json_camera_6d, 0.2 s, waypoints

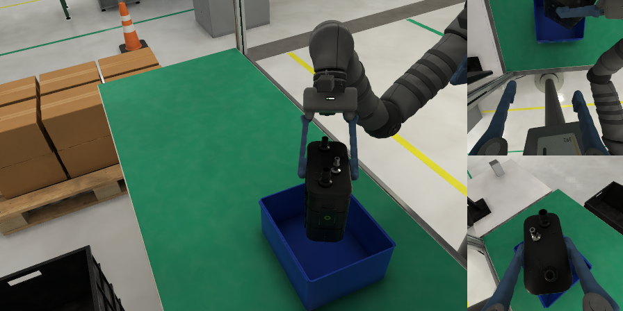R 184 31 735, -3 100 0, -99 -3 15, 81. L 424 -96 631, 9 75 66, -15 -64 75, 124. Camera 1612, -9 -75 -66
{"right": {"position": [0.184, 0.031, 0.735], "rotation": [-0.150, -0.006, -0.989, -0.988, -0.026, 0.150], "gripper": 0.081}, "left": {"position": [0.424, -0.096, 0.631], "rotation": [-0.985, 0.163, -0.057, -0.150, -0.645, 0.749], "gripper": 0.124}}

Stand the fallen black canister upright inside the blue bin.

{"right": {"position": [0.187, 0.059, 0.759], "rotation": [-0.150, -0.008, -0.989, -0.988, -0.025, 0.151], "gripper": 0.071}, "left": {"position": [0.424, -0.096, 0.631], "rotation": [-0.985, 0.163, -0.058, -0.151, -0.645, 0.749], "gripper": 0.124}}
